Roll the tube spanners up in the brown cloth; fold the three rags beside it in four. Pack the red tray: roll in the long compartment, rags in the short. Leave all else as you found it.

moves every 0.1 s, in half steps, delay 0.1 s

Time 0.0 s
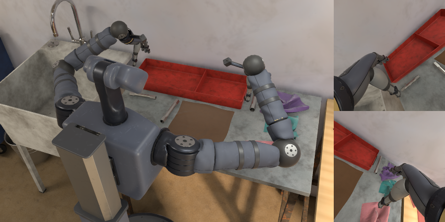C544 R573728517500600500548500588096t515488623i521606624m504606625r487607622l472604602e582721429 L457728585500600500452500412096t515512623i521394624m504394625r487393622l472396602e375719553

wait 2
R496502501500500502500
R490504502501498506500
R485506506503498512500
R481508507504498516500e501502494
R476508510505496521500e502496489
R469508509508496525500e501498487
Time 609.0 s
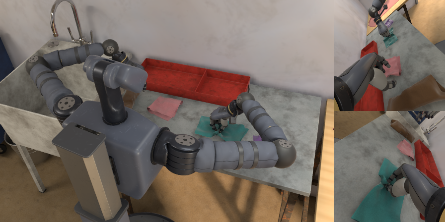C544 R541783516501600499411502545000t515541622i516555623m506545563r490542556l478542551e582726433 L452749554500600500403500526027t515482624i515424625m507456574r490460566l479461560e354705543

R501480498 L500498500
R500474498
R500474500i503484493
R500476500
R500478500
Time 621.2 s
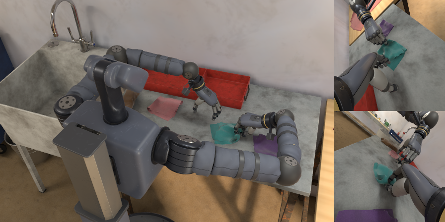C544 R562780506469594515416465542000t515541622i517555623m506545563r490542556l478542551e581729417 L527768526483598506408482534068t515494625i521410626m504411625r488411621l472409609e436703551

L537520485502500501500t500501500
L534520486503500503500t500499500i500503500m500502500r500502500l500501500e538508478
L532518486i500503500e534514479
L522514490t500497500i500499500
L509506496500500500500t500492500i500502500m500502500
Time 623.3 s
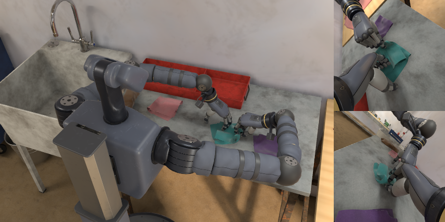C544 R562780506469594515416465542000t515541622i517555623m506545563r490542556l478542551e581729417 L537780522481598507408479534064t515492624i521414626m504413625r488413621l472411609e448719544

L488502503e489512507
L488500503e489506507
L486500501e489506507
L484500504
L486500501
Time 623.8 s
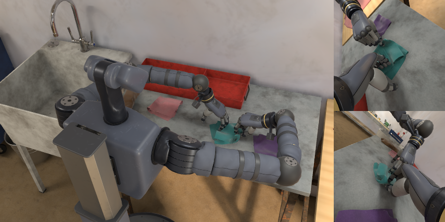C544 R562780506469594515416465542000t515541622i517555623m506545563r490542556l478542551e581729417 L534780522481598507408480534064t515492624i521414626m504413625r488413621l472411609e445721546

L486500503
L486502503
L490500500i501500499
Lm500501500
L498500500
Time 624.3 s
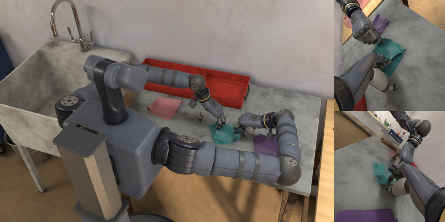C544 R562780506469594515416465542000t515541622i517555623m506545563r490542556l478542551e581729417 L531780523481598507408480534064t515492624i521414625m504414625r488413621l472411609e442721548

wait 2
L496490501i500500501
L494480501t500501500r500499500
L492474502m500499500
L488474503t500502500i500498500m500497500r500498500l501500500
L484474504t500502500
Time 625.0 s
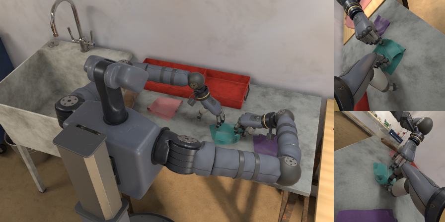C544 R562780506469594515416465542000t515541622i517555623m506545563r490542556l478542551e581729417 L530776523481598507408480534064t515493624i521413626m504414625r488413621l472411609e440718549

L481476505t500503500i500497500m500497500r500497500l500499500
L477476508497498497500t500503500
L473476509t500504500i500497500m500497500r500497500l500496499
L472478511499498496500l500497499
L470480513499498494500t500503500i500497500m500497500r500497500l500496499
